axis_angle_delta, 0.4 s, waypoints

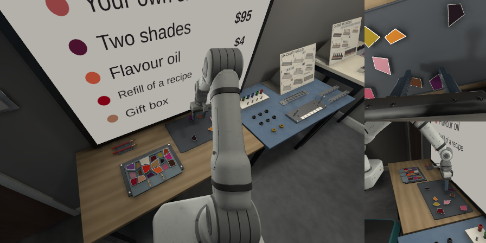R 647 -80 64, 0 0 -100, -15 99 0, 56. Base. Camera 2 137 774, 66 -11 -74, -17 -99 0

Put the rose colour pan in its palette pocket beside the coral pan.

position: 8.7 -14.2 -0.3; rotation: -0.46 -0.26 0.85 0.4
base: 0.0 0.0 0.0
